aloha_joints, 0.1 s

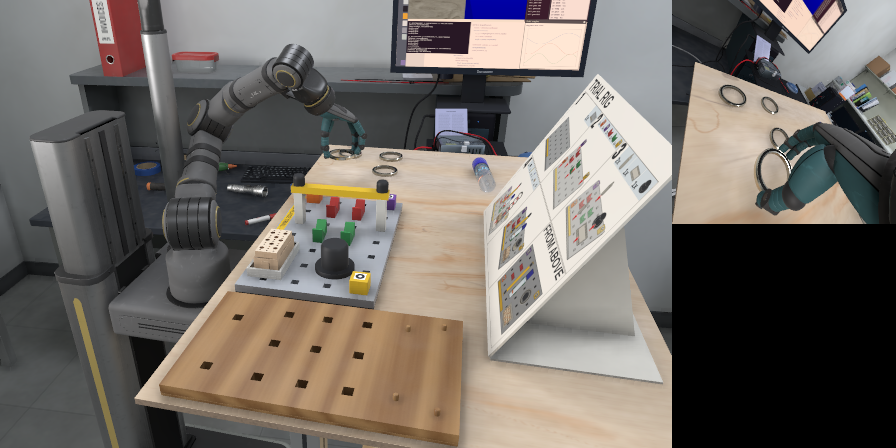R joints 73 -62 41 113 76 99 -60, 332 176 68, 1 1 -100, 76 65 1, 53, tips 13 6 104, 18 72 105, 3 72 106. Torso joints 510. Base. Camera 578 -894 438, -21 87 -44, 97 23 -1
[1.266, -1.075, 0.713, 1.975, 1.319, 1.734, -1.044, 0.66, 0.013, 0.006, 0.104, 0.018, 0.072, 0.105, 0.003, 0.072, 0.106, 0.510, 0.000, 0.000, 0.000]

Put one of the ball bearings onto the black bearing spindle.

[1.339, -0.862, 0.683, 1.918, 1.182, 1.717, -1.196, 0.48, 0.013, 0.011, 0.104, 0.018, 0.069, 0.106, 0.003, 0.070, 0.105, 0.509, 0.000, 0.000, 0.000]
